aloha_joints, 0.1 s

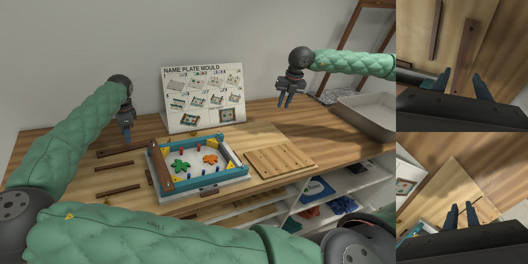R joints 112 43 -98 113 -73 90 -82, 683 -125 181, 0 0 -100, -47 -88 0, 19. L joints 110 70 -109 98 97 -89 -57, 753 548 79, 0 0 -100, 99 11 0, 52. Torso joints 483. Camera 26 570 647, 73 -33 -60, -35 -93 9
[1.922, 1.215, -1.898, 1.703, 1.686, -1.554, -0.991, 0.47, 1.946, 0.747, -1.708, 1.978, -1.279, 1.567, -1.439, 0.18, 0.483]

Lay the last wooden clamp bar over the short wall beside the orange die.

[1.911, 1.216, -1.899, 1.704, 1.680, -1.543, -0.990, 0.47, 1.946, 0.747, -1.708, 1.978, -1.279, 1.567, -1.439, 0.18, 0.483]
